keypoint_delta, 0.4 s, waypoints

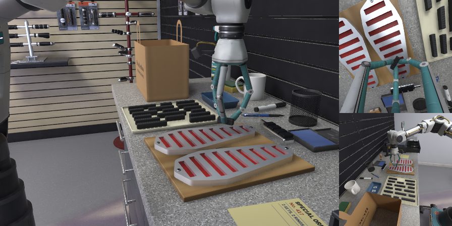R 145 257 693, 0 100 0, 52 0 85, 14, tips 0 -12 200, 12 8 199, -11 8 199. Base. Camera 323, 0 33 94, 100 1 0

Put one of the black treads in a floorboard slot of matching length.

R577500422499499519499499481t500516494i492489496m508489495 B500500500
